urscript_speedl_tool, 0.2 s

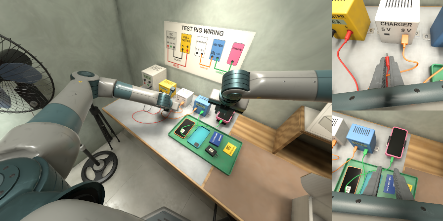R 269 415 418, 26 86 43, 86 0 -52, 32. L 52 579 633, 27 74 61, 92 0 -40, 11. Base. Head 23 44. Camera 1450, 0 69 72, 100 0 0

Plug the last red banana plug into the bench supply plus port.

speedl(in_tool([0.000, 0.000, 0.000, 0.00, 0.00, 0.00]), a=5) # right
rq_move(192) # right
speedl(in_tool([0.122, -0.057, -0.114, -0.03, -0.02, 0.03]), a=5) # left
rq_move(255) # left
set_base([0.000, 0.000, 0.00])
set_head([0.00, 0.00])
